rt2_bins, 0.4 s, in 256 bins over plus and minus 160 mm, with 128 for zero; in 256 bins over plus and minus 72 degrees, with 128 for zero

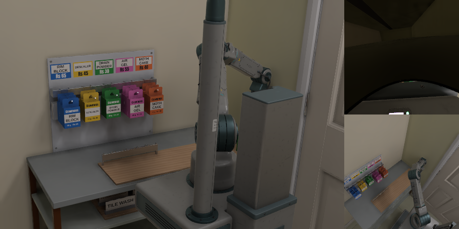R 391 -520 118, 0 0 -100, -99 12 0, 63. Base. Camera -882 835 818, 76 -54 -34, -57 -82 3

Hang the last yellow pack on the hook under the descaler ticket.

0 132 138 210 128 128 109 113 128 128 128
